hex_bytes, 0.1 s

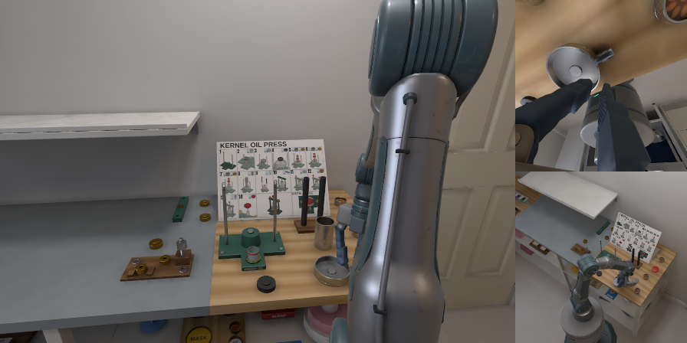R 235 460 551, -16 97 -20, 77 0 -64, 16. Base. Camera 515, 0 35 94, 100 1 0

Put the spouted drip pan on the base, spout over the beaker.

8267EF8377EA7FE7ADD27800800800
